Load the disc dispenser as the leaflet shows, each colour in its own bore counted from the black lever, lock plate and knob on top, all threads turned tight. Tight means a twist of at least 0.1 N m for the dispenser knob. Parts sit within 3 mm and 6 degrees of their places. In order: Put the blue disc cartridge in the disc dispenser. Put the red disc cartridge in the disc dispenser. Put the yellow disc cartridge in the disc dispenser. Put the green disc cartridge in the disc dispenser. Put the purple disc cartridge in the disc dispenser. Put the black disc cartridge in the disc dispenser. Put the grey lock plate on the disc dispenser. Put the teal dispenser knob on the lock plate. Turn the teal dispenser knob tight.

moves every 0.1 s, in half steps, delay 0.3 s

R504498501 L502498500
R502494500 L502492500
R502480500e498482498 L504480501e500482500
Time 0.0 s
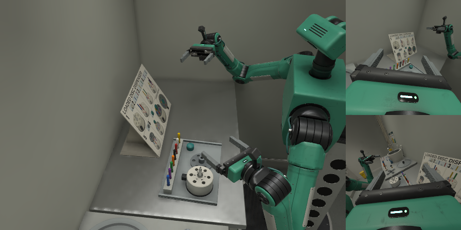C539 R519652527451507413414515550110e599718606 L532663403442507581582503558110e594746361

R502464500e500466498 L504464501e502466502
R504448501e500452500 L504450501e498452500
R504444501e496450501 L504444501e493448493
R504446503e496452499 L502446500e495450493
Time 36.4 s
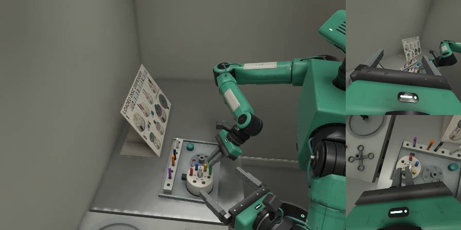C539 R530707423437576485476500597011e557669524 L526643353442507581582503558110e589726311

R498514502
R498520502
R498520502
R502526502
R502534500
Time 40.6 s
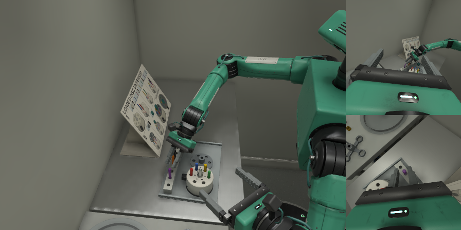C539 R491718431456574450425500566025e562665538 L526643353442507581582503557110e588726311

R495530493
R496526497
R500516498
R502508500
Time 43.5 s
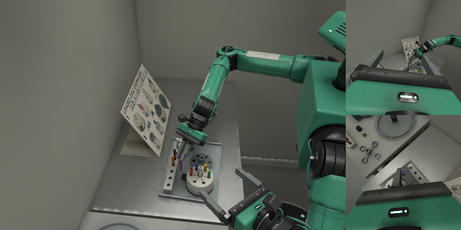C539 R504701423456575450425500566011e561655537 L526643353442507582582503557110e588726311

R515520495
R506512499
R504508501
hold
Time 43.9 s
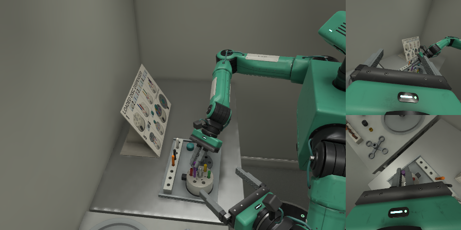C539 R515705418456575450425500566011e560659536 L526643353442507582582503557110e588726311

hold
hold
R502506500
R500516500
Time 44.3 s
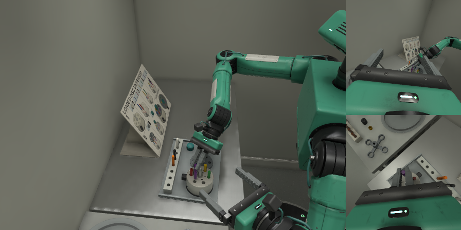C539 R515707418456575450425500566011e560660535 L526643353442507581582503558110e588726311

R500522498
R500522500
R502526500
R504532503
R504540503
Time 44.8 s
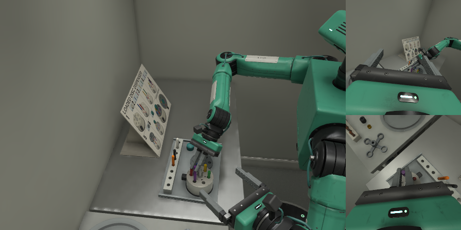C539 R515710417456575450425500566011e560662535 L526643353442507581582503558110e588726311

R502544502
R502536500e501518494
R504524501
R504512501
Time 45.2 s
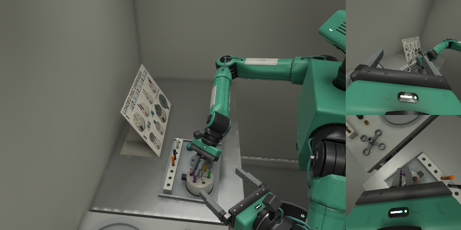C539 R515717417456575450425500566011e561667535 L526643353442507581582503558110e588726311

R502506500
hold
hold
hold
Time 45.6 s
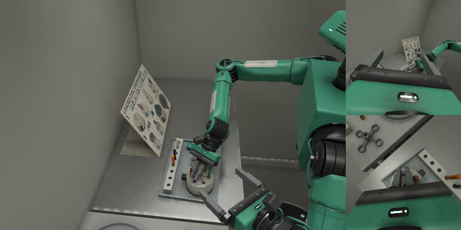C539 R515723417456575450425500566011e562670534 L526643353442507581582503558110e588726311

R502504500500500500509
hold
hold
hold
R502488502
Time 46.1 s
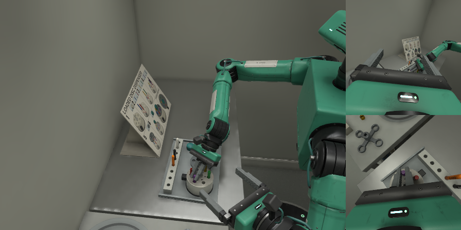C539 R515723417456575450425500566012e562670534 L526643353442507582582503557110e588726311

R502476502
R501454504
R501428504
R490428529500502500505e502450521
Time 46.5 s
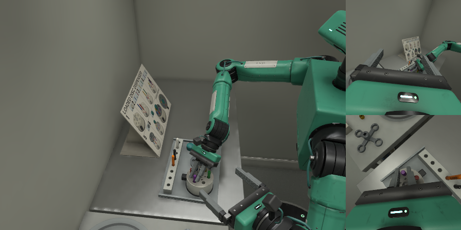C539 R515723417456575450425500566020e562670534 L526643353442507581582503558110e588726311

R474454564500508502500e519460547
R460484596498512502500
R455498607498514502500
R453502607498514502500
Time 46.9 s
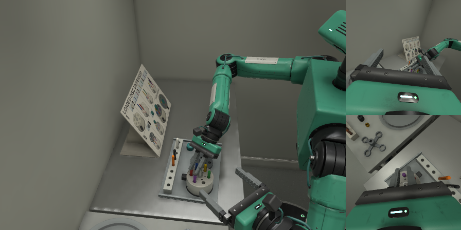C539 R514711419456575450425500566025e561663536 L526643353442507582582503557110e588726311

R454504605500514502500e543492558
R460512596500512502500
R470526576500510502500
R482536549
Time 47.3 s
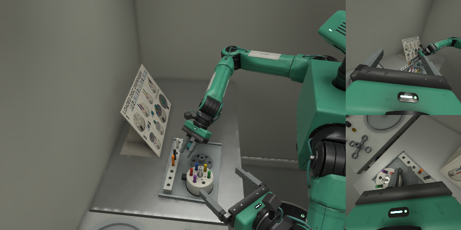C539 R504710440450573453432500573025e570661550 L526643353442507582582503557110e588726311

R491530525500504502500
R498520508
R502512502
R502504500500500500500
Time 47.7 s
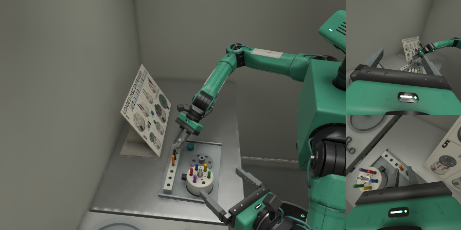C539 R497714456447573457437500577025e576662557 L526643353442507581582503558110e588726311

hold
hold
hold
R500506500
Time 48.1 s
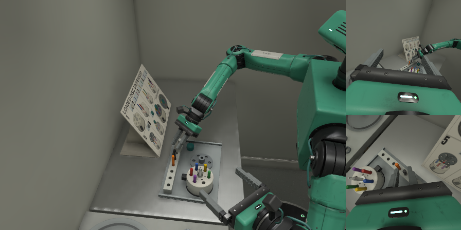C539 R497718457446572457438500578025e577664557 L526643353442507581582503558110e588726311

R496514497
R495524497
R495528495
R496524497e494508491
R498514498
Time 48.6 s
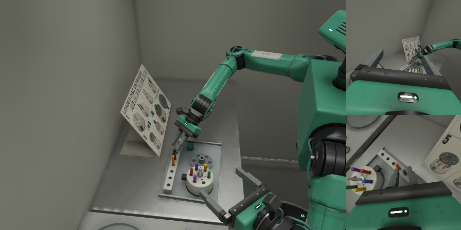C539 R496719457446572457438500578025e576665557 L526643353442507581582503557110e588726311

R500506500
R502506500
hold
hold
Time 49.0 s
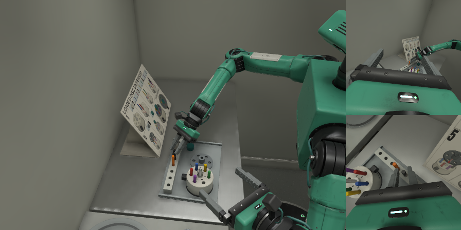C539 R495724456446572457438500578025e575667555 L526643353442507581582503558110e588726311

R504498501500500500484
hold
hold
hold
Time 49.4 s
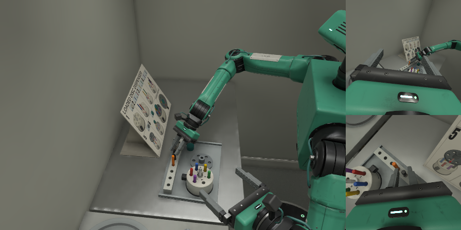C539 R495725456446572457438500578025e575668555 L526643353442507581582503558110e588726311

hold
hold
R502484502
R502466502
R502438500
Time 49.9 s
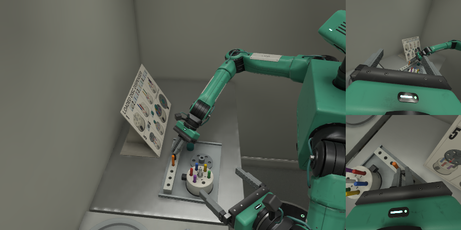C539 R495725455446573457438500578011e575668555 L526643353442507581582503558110e588726311

R502414500
R502394500e494434507
R505390497e495432505
R519396479e491438496
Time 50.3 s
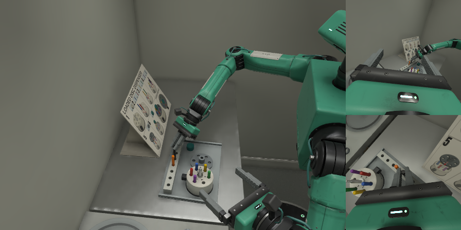C539 R495717456446572457438500578011e575665556 L526643353442507582582503557110e588726311

R535414458
R553446433
R562476417
R570496408
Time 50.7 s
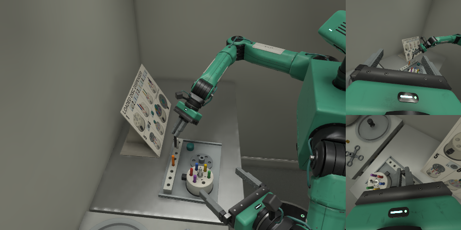C539 R497695453446572457438500578011e574652557 L526643353442507581582503558110e588726311

R570500408e459502442
R570500408e456502434
R567502412e458508434
R558522426e465520440
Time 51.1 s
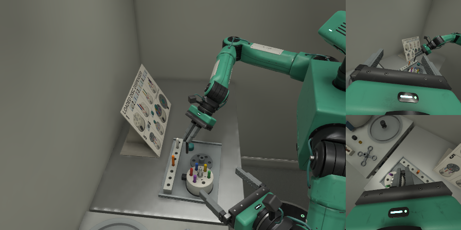C539 R510691435446573457438500578011e568649549 L526643353442507581582503558110e588726311

R546542444
R526558471
R512562492
R504548503
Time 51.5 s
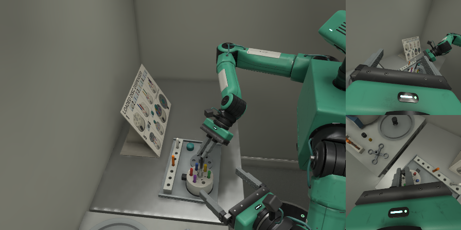C539 R522694418446572457438500578011e560650536 L526643353442507581582503558110e588726311

R502530502
R502514500
R502508500
hold
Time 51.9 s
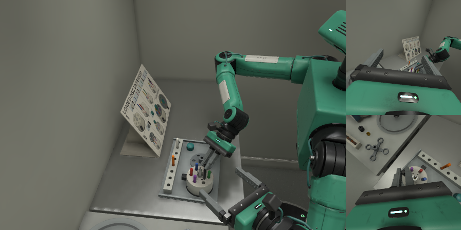C539 R524705416446572457438500578011e558659532 L526643353442507582582503557110e588726311

hold
hold
R502506502
R500514502e500502500
R500520502
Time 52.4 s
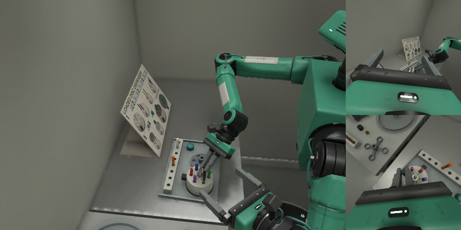C539 R524707416446573457438500578011e559661532 L526643353442507581582503558110e588726311

R500520500
R504528501
R504534503
R504542503
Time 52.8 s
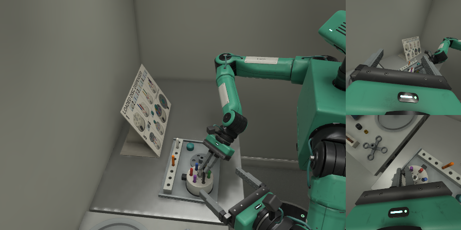C539 R523709416446572457438500578011e559662532 L526643353442507581582503558110e588726311

R502542502
R502536500
R502524500e502512498
R504512501
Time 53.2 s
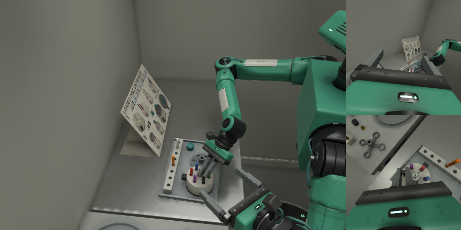C539 R523717416446573457438500578011e560668532 L526643353442507581582503558110e588726311

R502504502
hold
hold
hold
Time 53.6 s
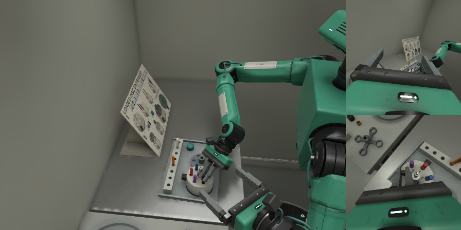C539 R523722416446572457438500578011e560671531 L526643353442507582582503557110e588726311

R502502500500500500509
hold
hold
hold
R504492503
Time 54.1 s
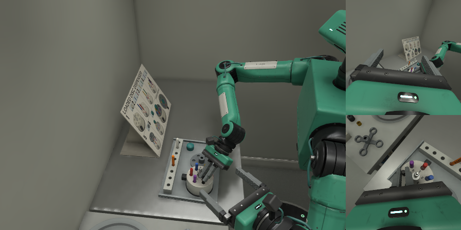C539 R523723416446572457438500578014e561671532 L526643353442507581582503557110e589726311

R504478503
R502456502
R503428505e491448506
R506430532500506498530
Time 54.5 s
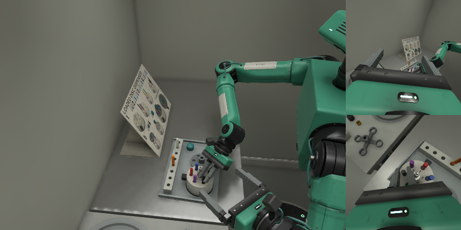C539 R523723416446572457438500578020e561671532 L526643353442507581582503558110e588726311

R509456573503518496500
R511486606503526495500e537486567
R513498617503530495500e545490577
R513506617504530493500e549496569
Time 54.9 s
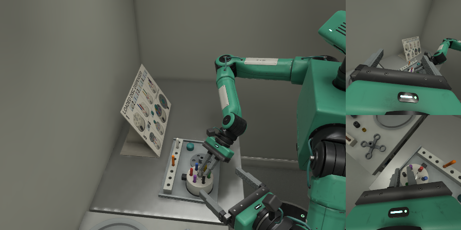C539 R524711418446573458439500579028e560663534 L526643353442507582582503557110e588726311

R513514613504530493500e552500566
R511530596503526495500e548510555
R509552567503516496500e537524536
R506566538502508498500
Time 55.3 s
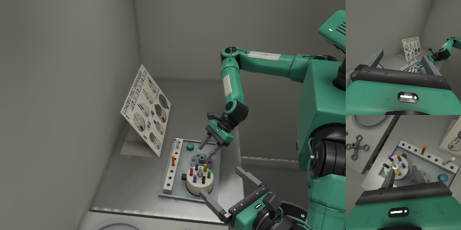C539 R526710441442576471456501590050e569661549 L526643353442507582582503557110e588726311

R503568515
R503556505
R502536500
R502520500
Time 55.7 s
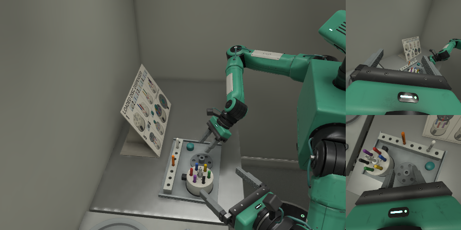C539 R527719456441578479468500595050e577665558 L526643353442507581582503558110e588726311

R502510500
hold
R502498500
hold
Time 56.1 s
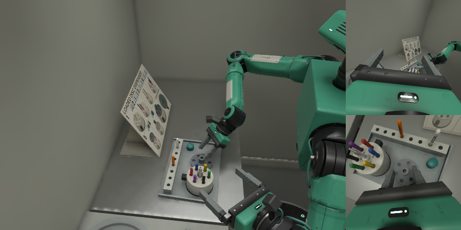C539 R527728457441578480468500595050e579672557 L526643353442507582582503557110e588726311

hold
R500508500
R496520499e497506495
R492532498e497512493
R490536500e500518492
R494532501e501518494
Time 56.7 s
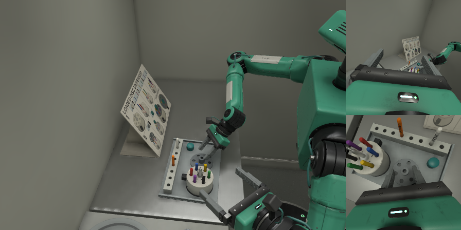C539 R527730456441578480468500595050e579673557 L526643353442507581582503557110e588726311

R500522500
R502510500
R502504500
R502502500
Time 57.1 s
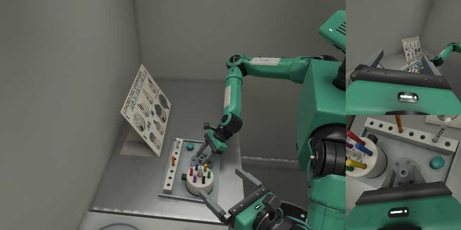C539 R525737456441578480468500595050e579676555 L526643353442507581582503558110e588726311

hold
hold
R502498500500500500472
hold
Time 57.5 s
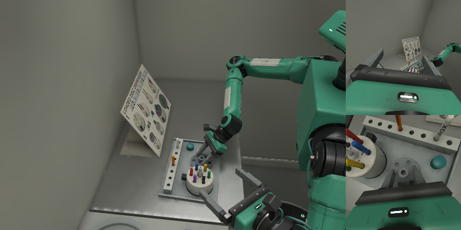C539 R525739456441578480468500595050e579677555 L526643353442507581582503558110e588726311

hold
hold
hold
hold
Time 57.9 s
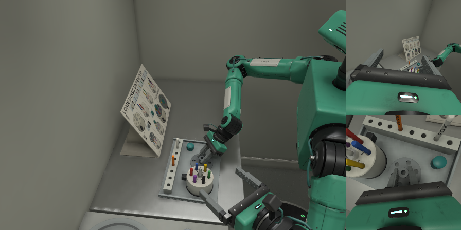C539 R525739456441578480468500595027e579677555 L526643353442507581582503558110e588726311

R502484502
R502466502
R502438500
R502414500e488446508
R502394502e486428507
R500390500e487430503
